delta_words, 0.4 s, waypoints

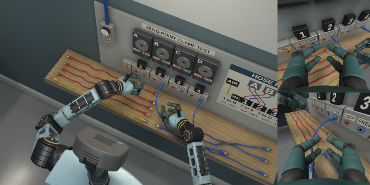R 165 1457 818, -43 41 80, 88 0 47, 14, tips 19 -15 131, 19 15 131, -19 14 131, -19 -15 131. L 30 1385 915, 67 54 52, 62 0 -79, 16, tips 19 17 131, 19 -16 131, -19 -16 131, -19 17 131. Base. Camera 1559, 2 85 53, 100 -2 0

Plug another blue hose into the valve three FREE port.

R right 1 down 44 near 1 ccw 3 open 3t500499500i500502500m500502500r500498500 L right 0 open 1t500500501i500499501m500499501r500500500
